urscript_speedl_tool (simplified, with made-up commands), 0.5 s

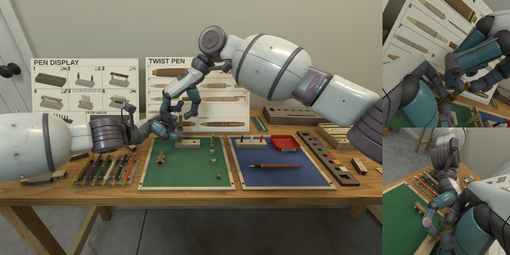R -36 310 540, 0 100 0, -97 0 -22, 8, tips 24 38 133, 26 78 135, 9 55 93. L -32 365 540, 91 40 8, 12 -10 -99, 1, tips 25 -42 133, 28 -70 136, 9 -56 79. Base. Head 0 32. Camera 419, 0 53 84, 100 0 0

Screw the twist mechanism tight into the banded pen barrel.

right: speedl(in_tool([0.000, 0.000, 0.000, 0.00, 0.00, 0.00]), a=5)
right: rq_move(253)
right: set_thumb([0.000, 0.010, 0.000])
right: set_index([-0.001, -0.011, 0.000])
right: set_middle([0.000, 0.000, 0.000])
left: speedl(in_tool([0.000, 0.000, 0.000, 0.00, 0.00, 0.00]), a=5)
left: rq_move(255)
left: set_thumb([0.000, 0.000, 0.000])
left: set_index([0.000, 0.000, 0.000])
left: set_middle([0.000, 0.000, 0.000])
set_base([0.000, 0.000, 0.000])
set_head([0.00, 0.00])
